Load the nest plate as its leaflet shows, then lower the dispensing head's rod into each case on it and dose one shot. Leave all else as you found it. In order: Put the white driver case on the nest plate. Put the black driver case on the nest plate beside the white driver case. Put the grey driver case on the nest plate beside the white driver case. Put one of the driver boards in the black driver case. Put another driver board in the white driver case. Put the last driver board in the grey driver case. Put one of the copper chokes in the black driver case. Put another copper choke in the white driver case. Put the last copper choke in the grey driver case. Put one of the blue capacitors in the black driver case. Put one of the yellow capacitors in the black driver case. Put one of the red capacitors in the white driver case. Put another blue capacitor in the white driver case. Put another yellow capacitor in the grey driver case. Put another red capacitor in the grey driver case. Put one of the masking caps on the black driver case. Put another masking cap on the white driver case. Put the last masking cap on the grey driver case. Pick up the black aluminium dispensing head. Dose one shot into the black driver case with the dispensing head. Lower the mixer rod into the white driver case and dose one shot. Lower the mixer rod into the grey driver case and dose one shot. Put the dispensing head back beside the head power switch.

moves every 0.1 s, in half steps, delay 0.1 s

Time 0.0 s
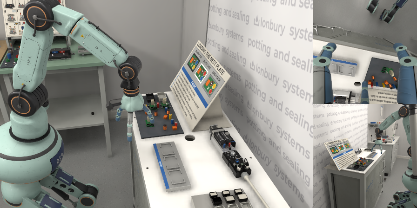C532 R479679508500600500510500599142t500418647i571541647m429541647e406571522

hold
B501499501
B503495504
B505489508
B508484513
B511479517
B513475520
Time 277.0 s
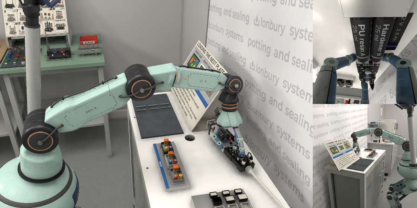C532 R574694493505596471599491488089t500471646i534529646m427543645e487622491

hold
hold
R498492499
R498492499503502499500
R498494499502508497500
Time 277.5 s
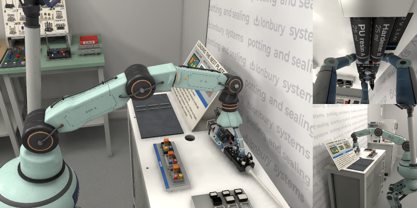C532 R574694493505596472599491488089t500471646i534529646m427543645e487622491

R497498498501514496500
R497498498502516494500
R499496497502514494500
R499496497502510494500
R497500501
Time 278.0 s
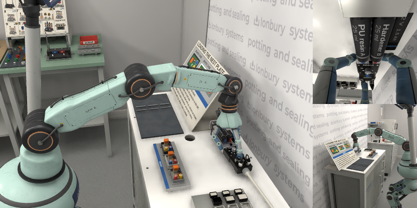C532 R573695493506596472596487477089t500471646i534529646m427543645e486621491

R499500502
R499500502
R500500500
R499500502
R499500502
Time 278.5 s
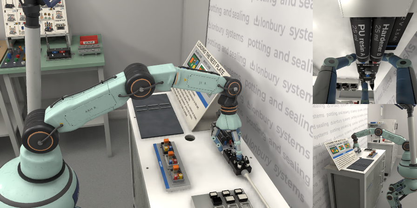C532 R573697492506596472596486475089t500471646i534529646m427543645e486621491

R499500502
R498500499
R498500499
R497500501
R499500502
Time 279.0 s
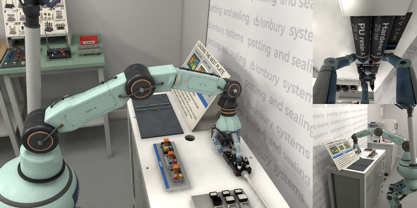C532 R573699492506596472596486475089t500471646i534529646m427543645e486621491

R499500502
hold
hold
Rt500482501i514508500m498501500
Rt500479502
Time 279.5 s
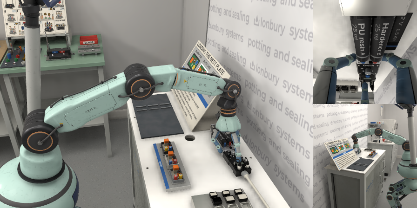C532 R573699492507596472596486475089t500471646i534529646m427543645e486621491

Rt500477502i515508500
R500506500499500502500t500481499i513508499
Rt500494499i503502500
Rt500500499i499499500
Ri499495500
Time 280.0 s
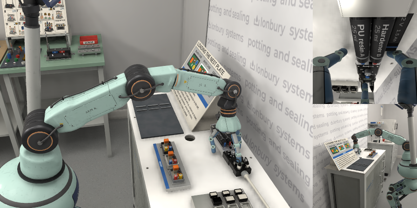C532 R573700493506596472596486475122t500444647i551538646m425544644e487622491

Ri501494500
Rt500502499i502495500
Rt500502499i503493500
Ri503491500
Ri503490500
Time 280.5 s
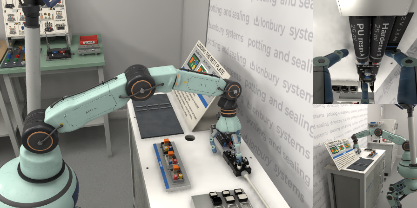C532 R573700492506596472596486475116t500448646i551533647m425544644e487622491

Ri503491500
Ri502494500
Ri501499500
Ri499504500
R499492502i498508500
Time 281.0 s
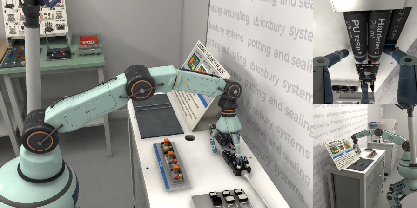C532 R573700492506596472596486474115t500449646i553526647m425544645e487622491

R499476502i497510500
R500454500t500499500i499506500m500499500
R500436500i500499500m499499500
R489424498i502495500
R473420494498498499500
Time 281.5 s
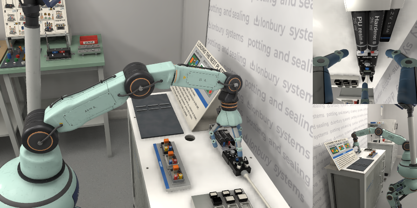C532 R573691493506596472596486475117t500448646i550535647m425543645e486619490

R452420490i501497500
R434428488500500500500
R429440487
R437450487
R450460489
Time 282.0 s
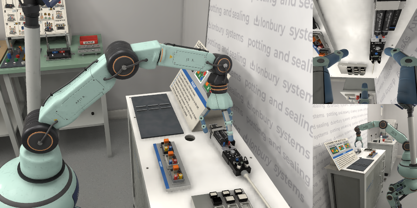C532 R560671490508596471596485476116t500448646i552530647m424543645e472598488

R464470493
R476482496
R489494498
hold
hold
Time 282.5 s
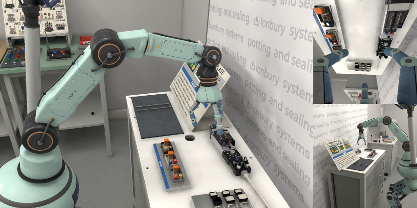C532 R551664488507596471596485476116t500448646i552530647m424543645e464589486

hold
hold
hold
hold
hold
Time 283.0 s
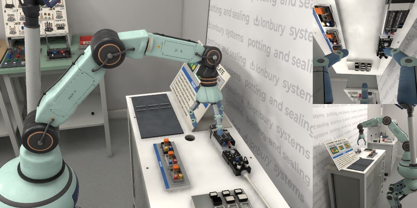C532 R551664488507596471596486476116t500448646i552530647m424543645e464589486

hold
hold
hold
hold
hold
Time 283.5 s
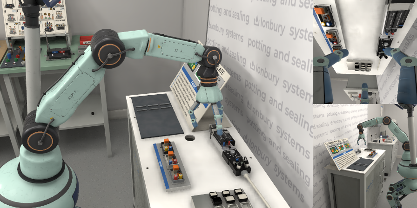C532 R551664488507596471596486476116t500448646i552530647m424543645e464589486

hold
hold
hold
hold
hold
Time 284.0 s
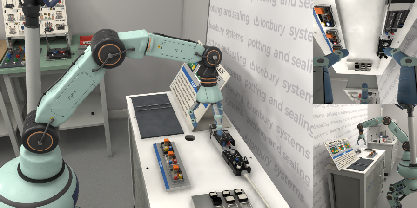C532 R551664488507596471596486476116t500448646i552530647m424543645e464589486

done
